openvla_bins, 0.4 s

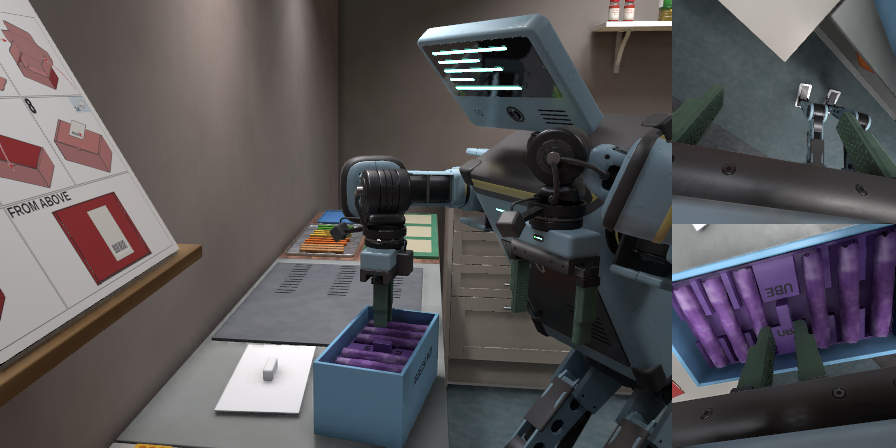R 77 152 1065, 0 98 20, 33 -19 92, 20. L 272 120 833, 0 98 21, -36 -20 91, 110. Base. Camera 519, 0 -98 -21

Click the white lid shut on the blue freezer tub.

96 126 142 128 118 126 141 128 128 128 128 128 128 255 128 128 128
